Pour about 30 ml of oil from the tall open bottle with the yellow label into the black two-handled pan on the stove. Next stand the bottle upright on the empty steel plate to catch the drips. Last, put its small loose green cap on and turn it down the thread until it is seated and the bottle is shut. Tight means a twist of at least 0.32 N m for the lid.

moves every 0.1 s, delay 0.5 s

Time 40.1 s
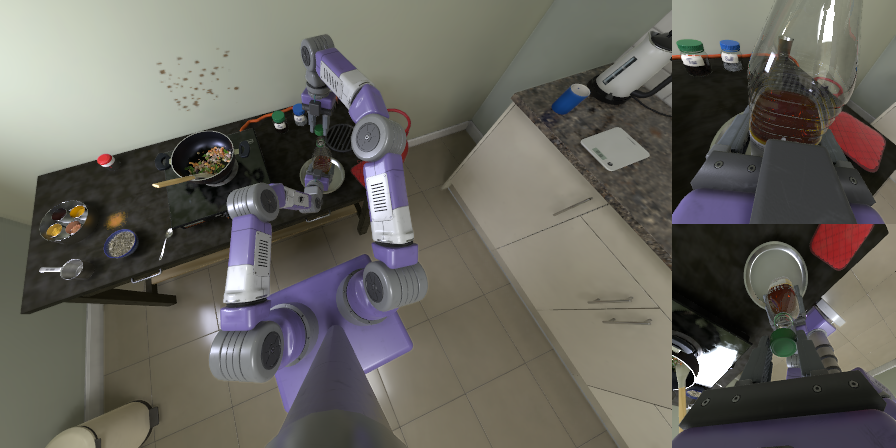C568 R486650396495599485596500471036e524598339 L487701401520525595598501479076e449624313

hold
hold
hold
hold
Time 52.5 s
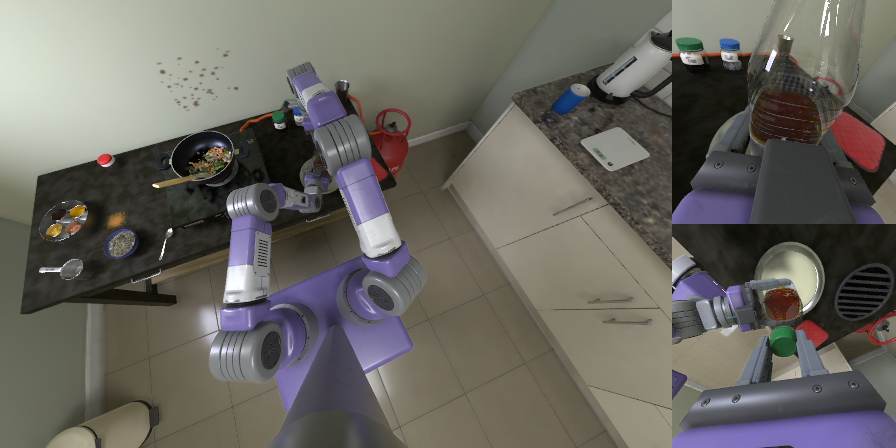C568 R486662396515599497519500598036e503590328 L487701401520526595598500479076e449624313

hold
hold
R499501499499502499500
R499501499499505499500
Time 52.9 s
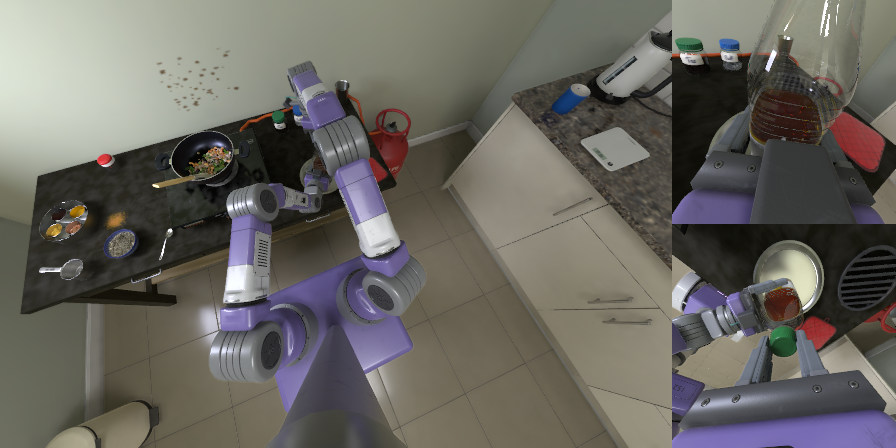C568 R486662396514599497526500597036e502590328 L487701401520525595598500479076e449624313

R499501499499505500500
R500501499499505500500
L500500500
R499501499500503500500
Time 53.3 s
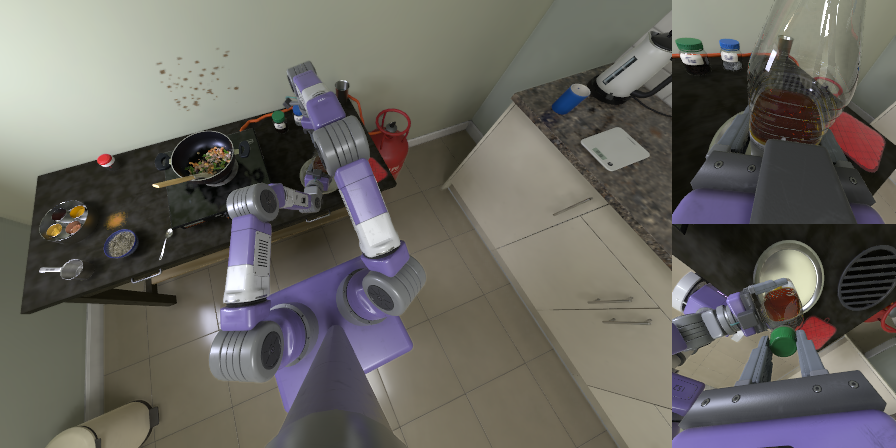C568 R486662396515599496527500596036e502590328 L487701401520525595598500479076e448624313

hold
hold
hold
hold
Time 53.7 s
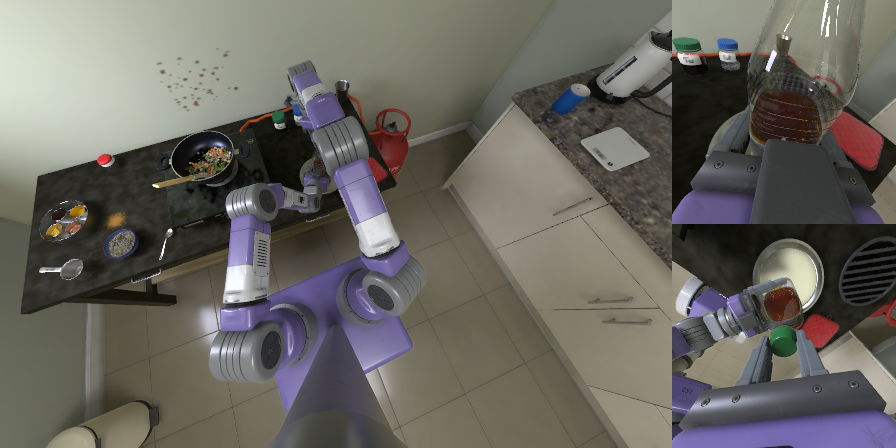C568 R486662395515599495532500595036e502591329 L487701401522525594597500477076e448624313

hold
hold
hold
hold
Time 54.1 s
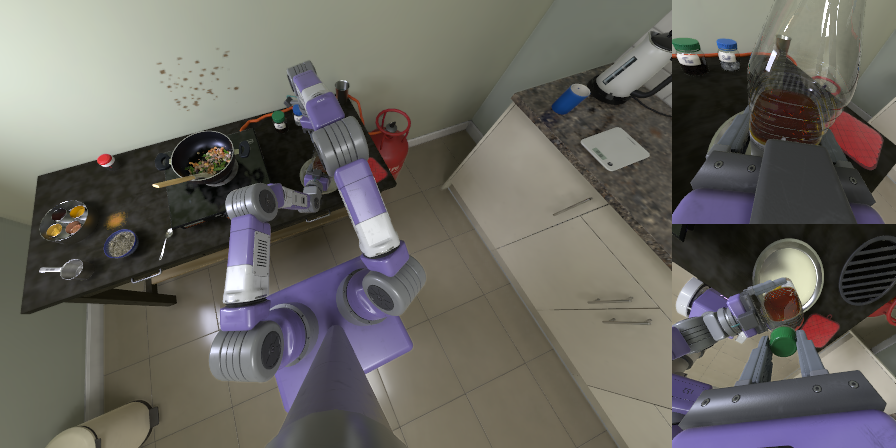C568 R486662395515599495532500595036e502591329 L487701401522525594597500477076e448624313

hold
hold
hold
hold
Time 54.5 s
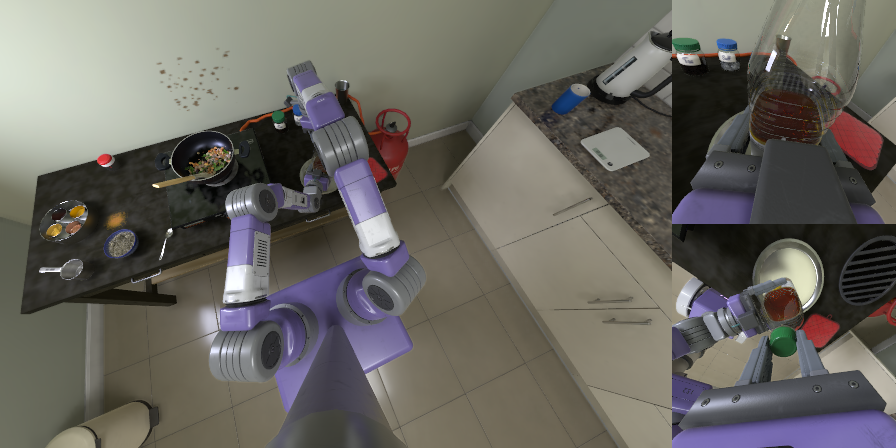C568 R486662395515599495532500595036e502591329 L487701401522525594597500477076e448624313

hold
hold
hold
R499501500500502500530
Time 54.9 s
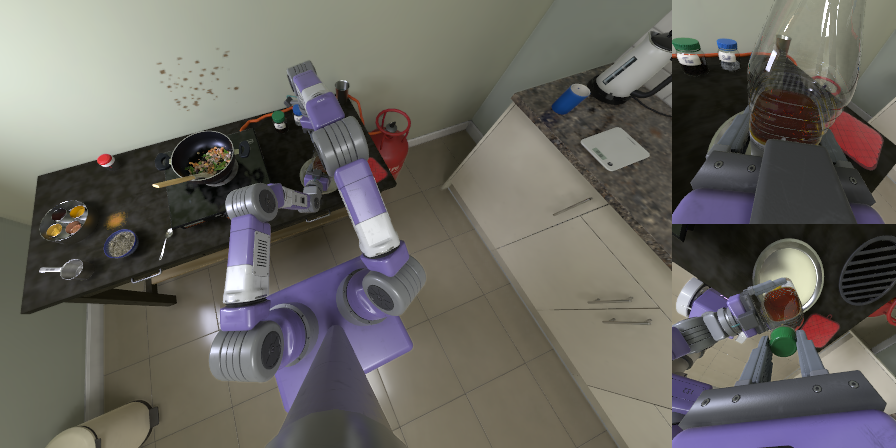C568 R486662395515599495532500595036e502591329 L487701401522525594597500477076e448624313

hold
hold
hold
hold
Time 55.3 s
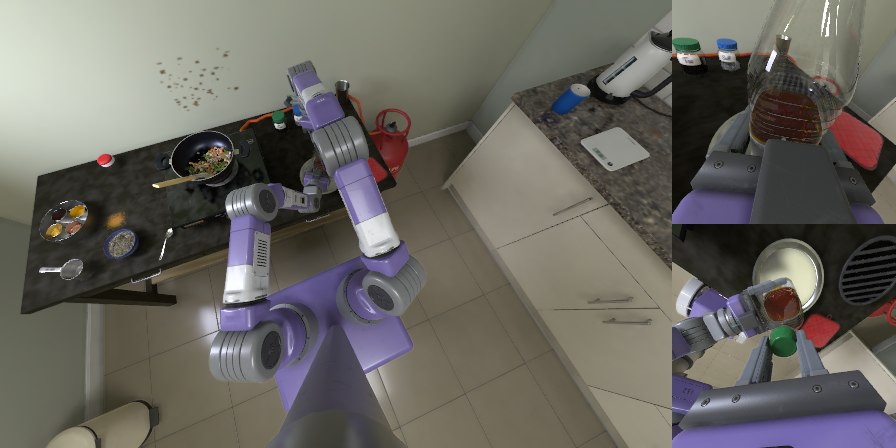C568 R486662395515599495532500595036e502591329 L487701401522525594597500477076e448624313

hold
L500501500500500500518
hold
hold
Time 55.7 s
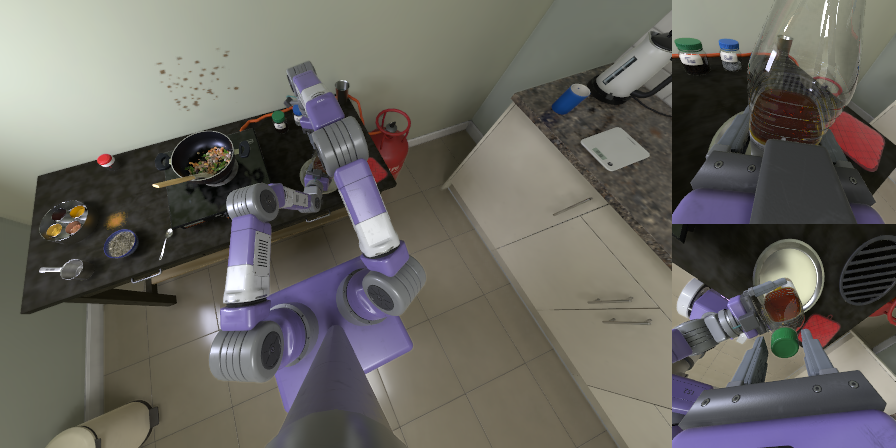C568 R486662395515599495533500594063e502591329 L487701401520525595598500479076e449624313

hold
hold
hold
hold
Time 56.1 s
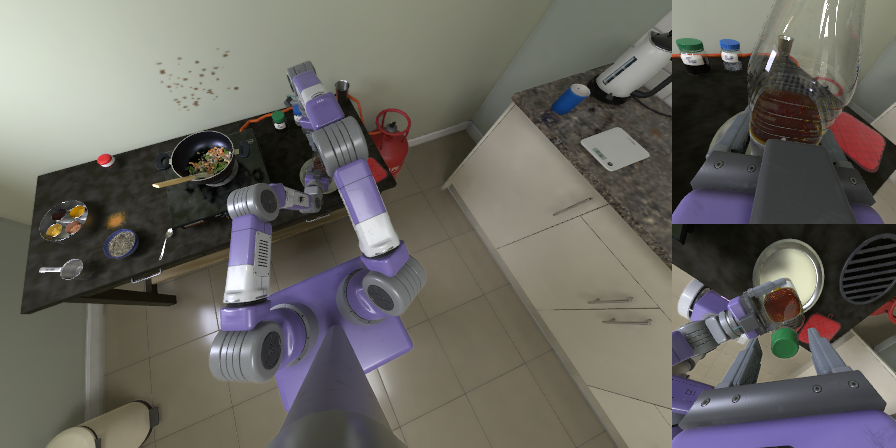C568 R486662395515599495534500594066e502591329 L487702401520525595598500479087e449624313

R500496500
R500491500
R503484499 L499499497
R507479498 L498497493
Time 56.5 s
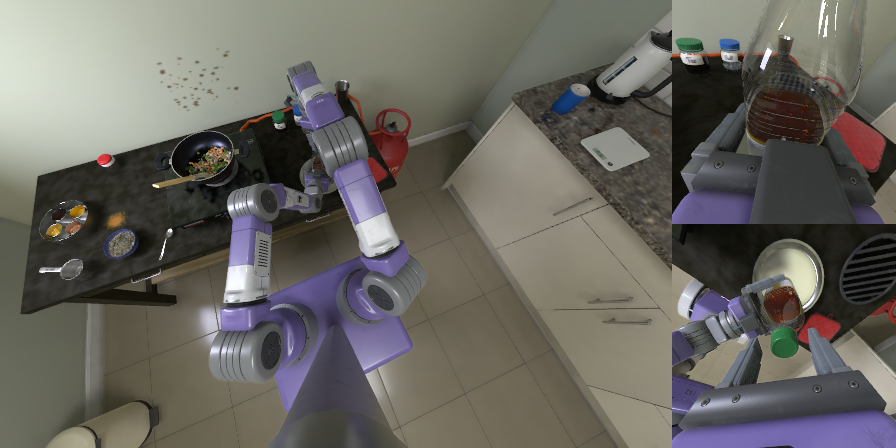C568 R486662395515599495534500594066e502591329 L487702401520525595598500479094e449624313

R515475498 L497493485
R522475497 L496491478
R527479495 L494488472
R527484495 L493486468
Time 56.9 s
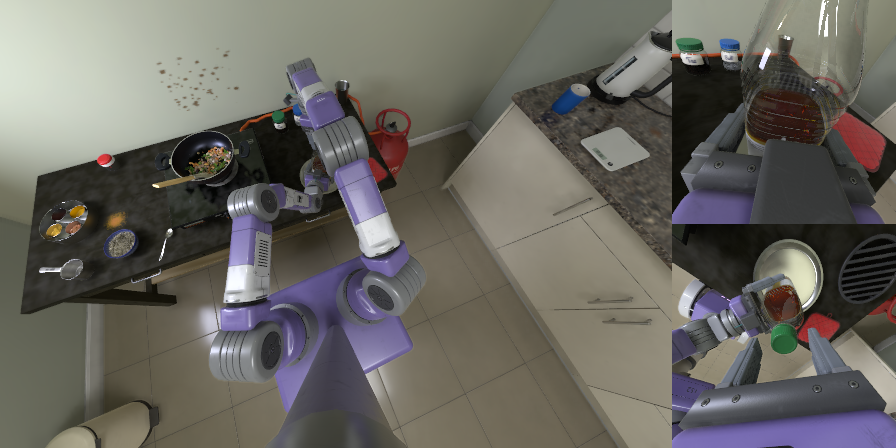C568 R487657395515599495534500594066e503590328 L487701400520525595598500479094e449624313

R521489497 L494486469
R514494498 L495488473
R507498499 L496492480
R502499500 L497495487
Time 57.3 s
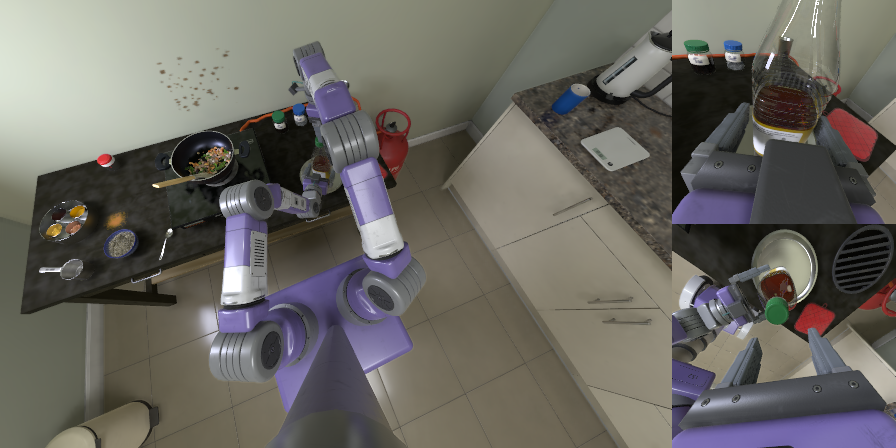C568 R497647394514599495534500594066e508583325 L484697389520526595598500480094e446617311

L499497494
hold
L501500500
hold
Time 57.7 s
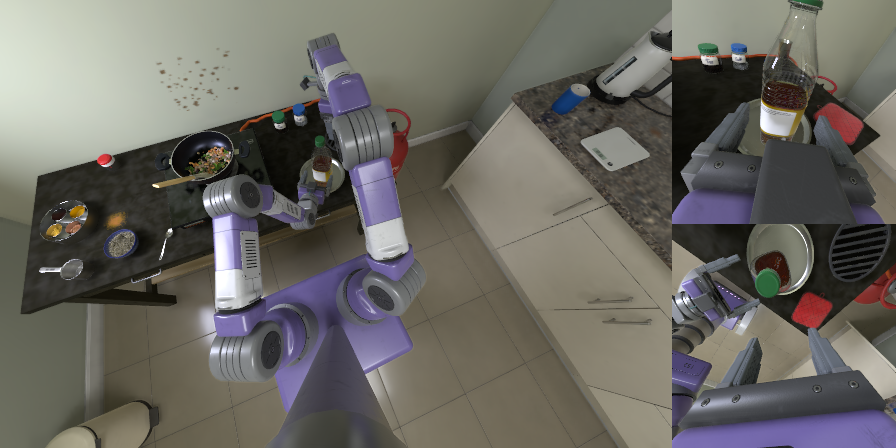C568 R502645393514599495534500594066e512579323 L482692379520526595598500479094e442610309

hold
hold
hold
hold
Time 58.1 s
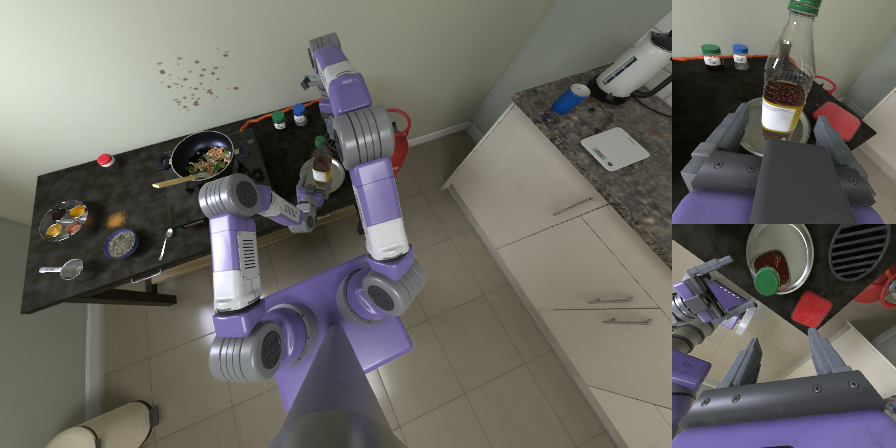C568 R502645393515599495534500594066e512579323 L482692378520525595598500479094e442609309

hold
hold
hold
hold
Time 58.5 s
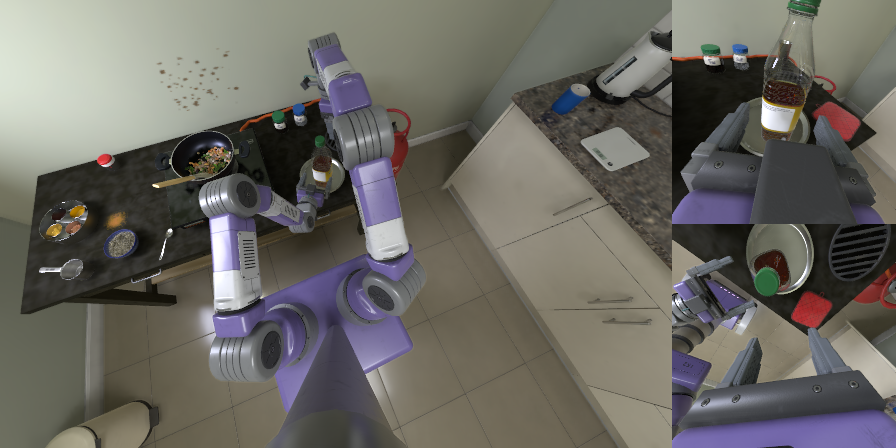C568 R502645393515599495534500594066e512579323 L482692378520525595598500479094e442609309

hold
hold
hold
hold
